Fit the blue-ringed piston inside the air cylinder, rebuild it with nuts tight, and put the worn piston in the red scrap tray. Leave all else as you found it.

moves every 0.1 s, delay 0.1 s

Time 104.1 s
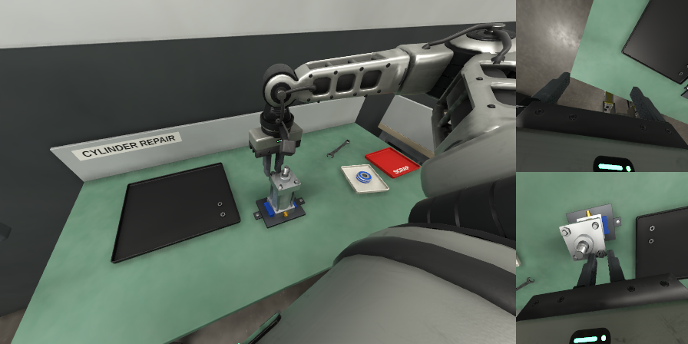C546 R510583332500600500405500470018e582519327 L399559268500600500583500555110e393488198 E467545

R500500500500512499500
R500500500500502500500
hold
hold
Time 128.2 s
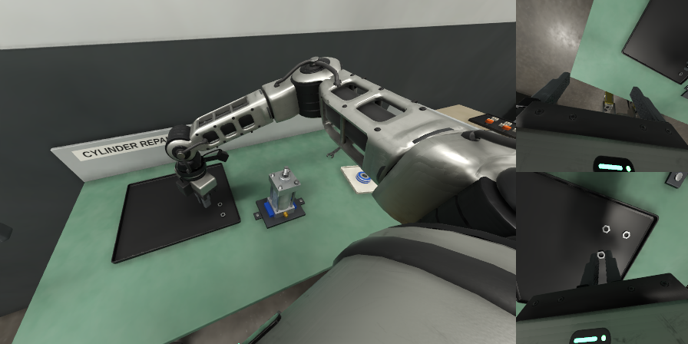C546 R460611325500600500578500438014e527530334 L399560268500600500583500555110e393488198 E467545

R499517500500500500500
R500510500
R500503500500500500512
hold
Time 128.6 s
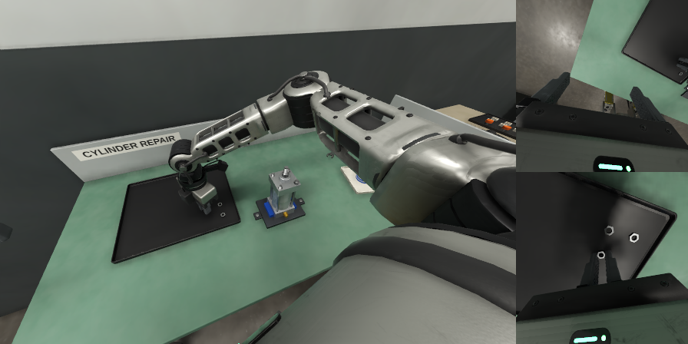C546 R459618324500600500578500437014e525535333 L399560268500600500583500555110e393488198 E467545

hold
hold
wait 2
R500487500
R501474500
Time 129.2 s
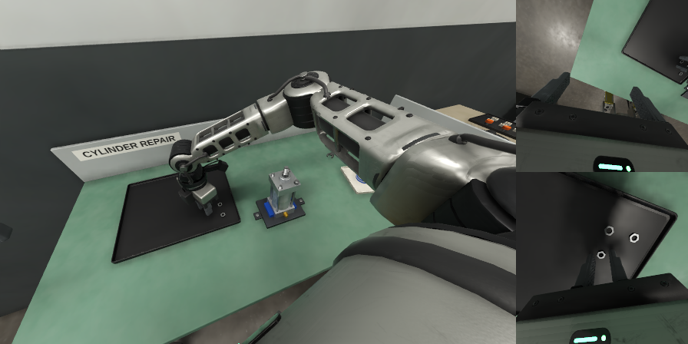C546 R459618324500600500578500437026e525535333 L399560268500600500583500555110e393488198 E467545

R505465500500504500500
R511463500500509500495
R522463500500521500500
R532466498499532500500e533476503
